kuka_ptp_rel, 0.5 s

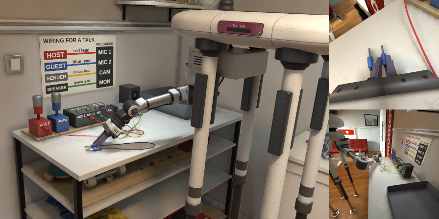R joints 59 81 -110 127 -118 35 13, 660 183 16, 30 65 -70, 90 -43 -1, 14. Torso joints 635. Base. Camera -467 974 600, 65 -71 -29, -73 -69 5

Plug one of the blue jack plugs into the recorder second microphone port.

PTP_REL {A1 0.59, A2 0.82, A3 2.91, A4 2.08, A5 -0.16, A6 2.60, A7 3.34}
GRIP(0.0)
